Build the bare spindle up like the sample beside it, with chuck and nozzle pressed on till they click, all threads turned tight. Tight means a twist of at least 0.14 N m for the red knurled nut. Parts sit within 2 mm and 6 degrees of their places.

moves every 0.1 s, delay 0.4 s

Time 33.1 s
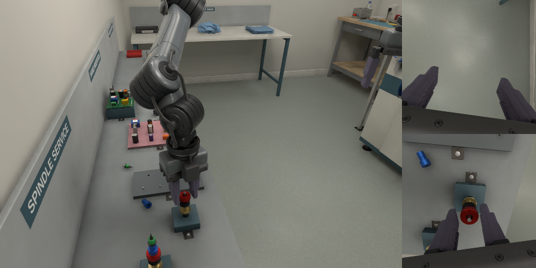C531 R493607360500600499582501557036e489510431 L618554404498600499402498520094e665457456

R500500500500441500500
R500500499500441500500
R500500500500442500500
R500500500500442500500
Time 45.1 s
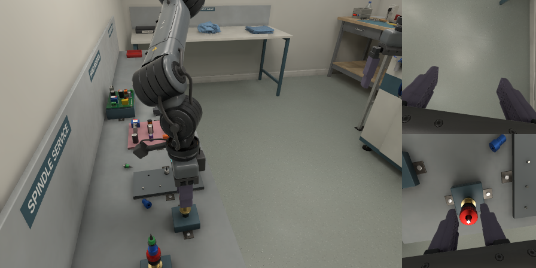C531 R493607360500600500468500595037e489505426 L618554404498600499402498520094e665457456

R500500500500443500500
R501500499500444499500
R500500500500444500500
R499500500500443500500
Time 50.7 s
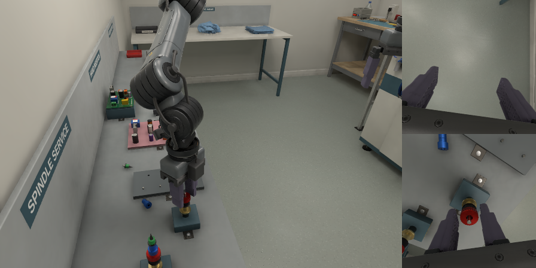C531 R493608360500600499560501580036e489509429 L618554404498600499402498520094e665457456

R500500500500443500500
R500500500500443500500
R500500500500443500500
R500500500500444500500
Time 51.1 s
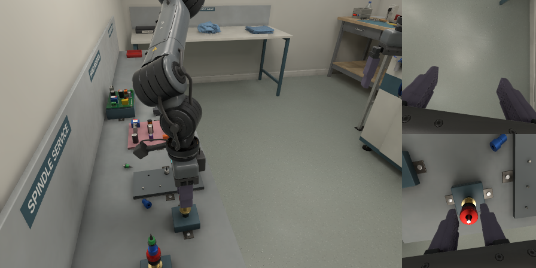C531 R493607360501600500467501595036e489505426 L618554404498600499402498520094e665457456

R500500500500444500500
R500500500500443500500
R500500500499443500500
R500500500500444500500
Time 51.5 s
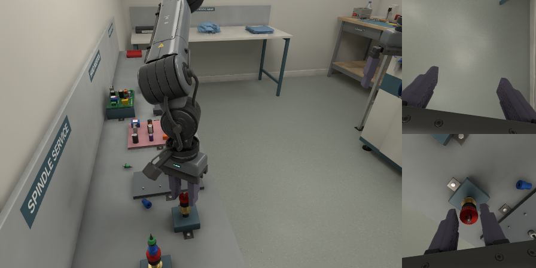C531 R493607360501600500407500535036e489502424 L618554404498600499402498520094e665457456

R500500500500443500500
R501499499500446500485
R499500501500460500500
R500500500500476500500
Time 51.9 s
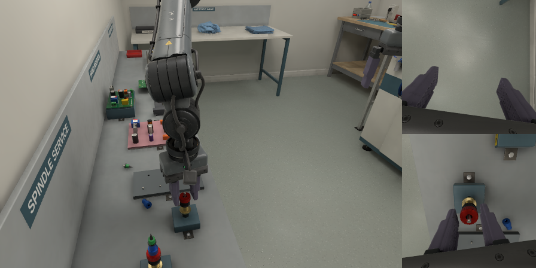C531 R493607360500600500413500451036e488499422 L618554404498600499402498520094e665457456

R500500500500489500500
R500500499500497500500
hold
hold
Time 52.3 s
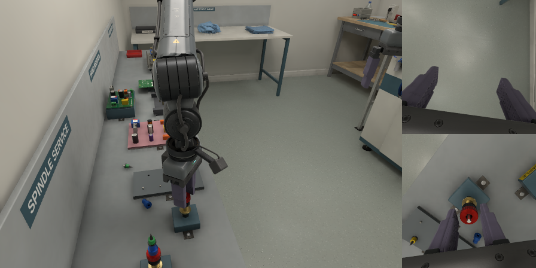C531 R493607360500600500460500408036e488496420 L618554404498600499402498520094e665457456

R500500500500500500494
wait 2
R501500500500525500490
R501500500500549500500
R500500500500557500500
R500500500500557500500
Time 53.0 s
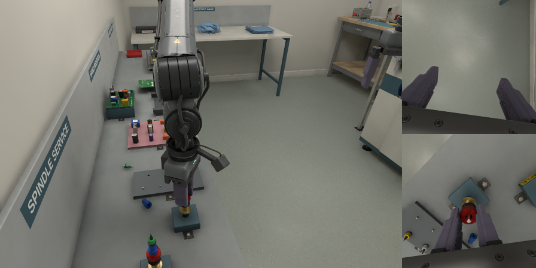C531 R493607360500600500470500405026e488495420 L618554404498600499402498520094e665457456

R500500499500557500500e501510507
R500500499500558500500
R500500499500558500500
R500500499500558500500
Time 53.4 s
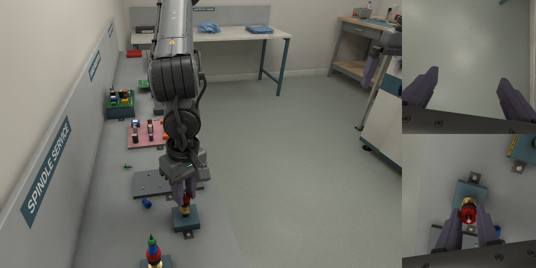C531 R493607360500600501416500446025e489497421 L618554404498600499402498520094e665457456

R499500499500558500500
R499500499500557500500
R499500499500557501500
R499500499500558501500
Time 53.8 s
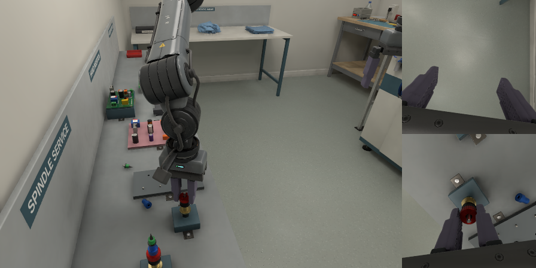C531 R493607360501600500405500531025e489501423 L618554404498600499402498520094e665457456

R499500499500558500500
R499500500500558500500
R499500500500557500500
R499500500500557500500
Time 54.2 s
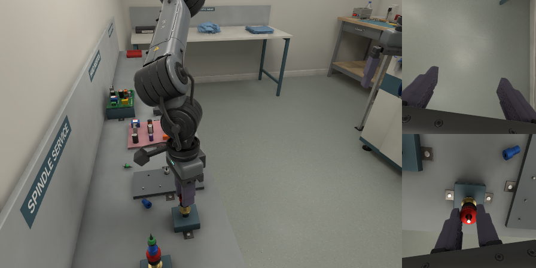C531 R493608360500600500463500593025e489504426 L618554404498600499402498520094e665457456

R499500500500558500500
R499500500500558500500
R499500500500557500500
R499500501500557500500
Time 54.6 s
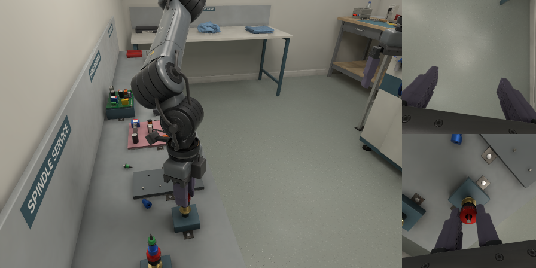C531 R493608360500600500549500587025e489508428 L618553404498600499402498520094e665457456

R499500501500557500500
R499500501500557500500
R500500501500557500500
R500500500500558499500
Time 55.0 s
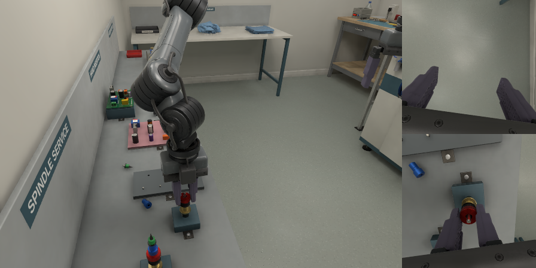C531 R493608360500600500599500517025e491511431 L618553404498600499402498520094e665457456

R500500500500558499500
R500500500500557500500
R500500500500557500500
R500500500499558500500
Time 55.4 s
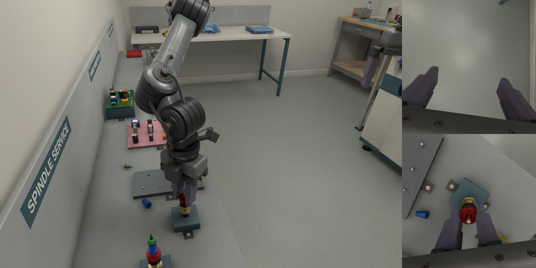C531 R493608360499600500576501435025e493516434 L618553404498600499402498520094e665457456

R501500500499559500500
R501500500500556500500
R500500500500544501500
R500500499500528501500
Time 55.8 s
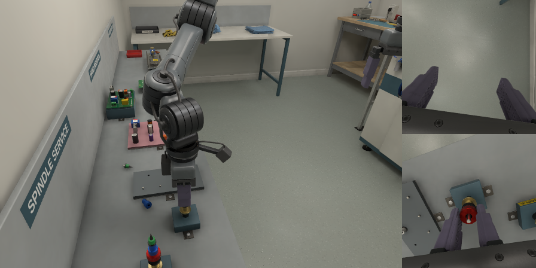C531 R493608360500600501498501400026e498522439 L618554404498600499402498520094e665457456

R500500499500515500500
R500500499500506500500
R500500499
hold
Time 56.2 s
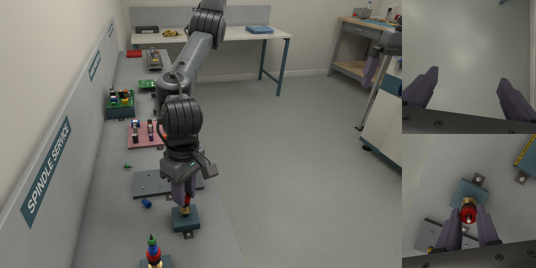C531 R493608360500600500433500426026e505527444 L618554404498600499402498520094e665457456

R500500499500501500517
hold
R500499499
hold
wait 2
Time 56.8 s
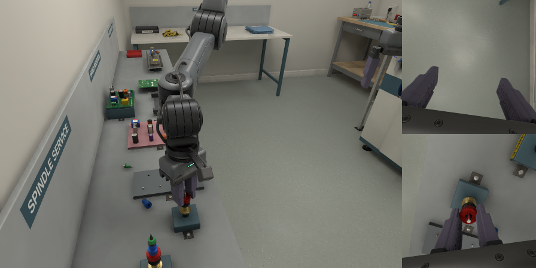C531 R493608360500600501427501432026e506528444 L618554404498600499402498520094e665457456

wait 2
R500491501
R496483502499500499494
R481485509496500497500
R464493519494501495485
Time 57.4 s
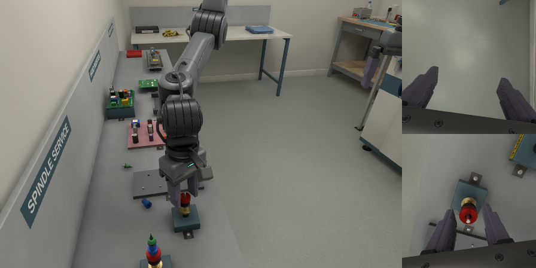C531 R493607360500600501426500432043e507528444 L618554404498600499402498520094e665457456

R454506526493501493500
R452515526492501493500
R457518522493501494500
R465518518493501495500
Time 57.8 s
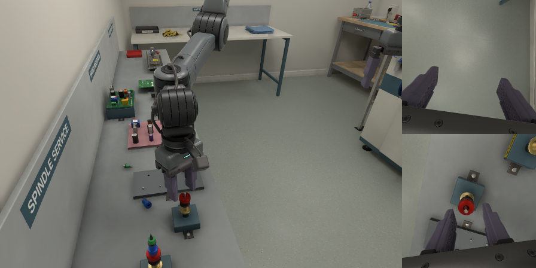C531 R490602361502600497426500432043e507530448 L618553404498600499402498520094e665457456

R479516510495501496500
R491513504497500497500
R498506499
hold
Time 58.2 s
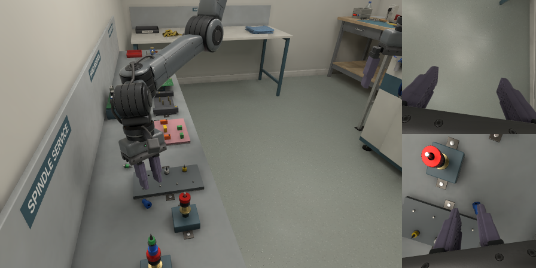C531 R471606371511599488425500434028e502532454 L618554404498600499402498520094e665457456

R500500500
hold
hold
hold
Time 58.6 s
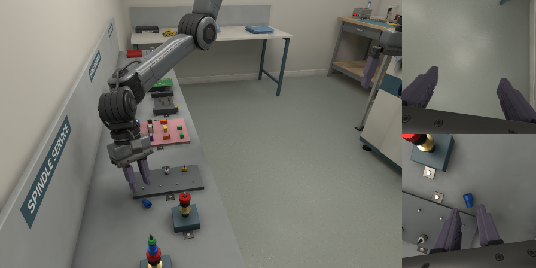C531 R464612375517597481425501434028e498531454 L618554404498600499402498520094e665457456

R500500500499497501500
R500500500499494501500
R500500500498491502500
R500499499497487503500e500500500
R500500500497484503500
R500500499497482504500e500499499
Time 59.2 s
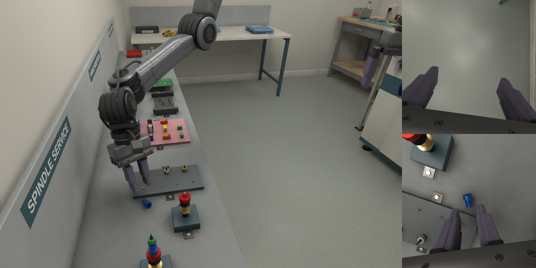C531 R464612375517597481425500434028e498531455 L618554404498600499402498520094e665457456

R499500500497479505500e501500499
R501501500496476505500e499500500
R500500500495473505500e497500500
R499499500495471506500e497499500
